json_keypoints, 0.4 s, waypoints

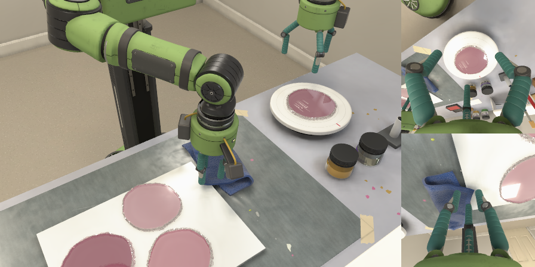R 590 -134 891, -7 -2 -100, 34 -94 0, 34. L 488 216 982, 0 0 -100, 0 100 0, 102. Camera 997 -416 1451, -62 40 -68, 54 84 0
{"right": {"points": [598.7, -131.4, 1011.0, 581.4, -109.0, 891.4, 599.5, -159.6, 891.4]}, "left": {"points": [487.8, 215.8, 1101.8, 487.8, 276.8, 981.8, 487.8, 154.8, 981.8]}}

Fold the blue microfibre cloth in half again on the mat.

{"right": {"points": [597.7, -130.6, 992.4, 580.7, -108.3, 872.6, 598.9, -158.9, 872.7]}, "left": {"points": [487.8, 215.9, 1101.8, 487.8, 276.9, 981.8, 487.8, 154.9, 981.8]}}
